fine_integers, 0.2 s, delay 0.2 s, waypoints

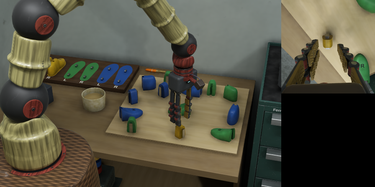R 447 -349 881, 0 1 -100, 83 -55 0, 43. Base. Camera -885 -600 1822, 81 24 -53, 27 -96 -2
44734,-34865,88074,-27624,-14865,-75,4276,0,0,0

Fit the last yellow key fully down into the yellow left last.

44696,-34828,85014,-27662,-14844,8,4276,-21,0,5
